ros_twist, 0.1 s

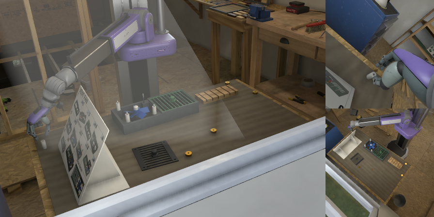R 658 -588 78, 0 0 -100, 26 -97 0, 28, tips 15 26 122, 24 69 123, 6 69 123, -8 32 78, -18 32 70. Base. Camera 2050 -363 870, -85 20 -48, 27 96 -7

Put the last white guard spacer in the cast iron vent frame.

twist: {linear: {x: -0.010, y: 0.008, z: -0.056}, angular: {x: 0.00, y: 0.00, z: 0.00}}
gripper: {position: 0.029}
thumb: {thumb_x: 0.000, thumb_y: 0.000, thumb_z: 0.000}
index: {index_x: 0.000, index_y: 0.000, index_z: 0.000}
middle: {middle_x: 0.000, middle_y: 0.000, middle_z: 0.000}
ring: {ring_x: 0.000, ring_y: 0.000, ring_z: 0.000}
little: {little_x: 0.000, little_y: 0.000, little_z: 0.000}
cmd_vel: {linear: {x: 0.000, y: 0.000}, angular: {z: 0.00}}
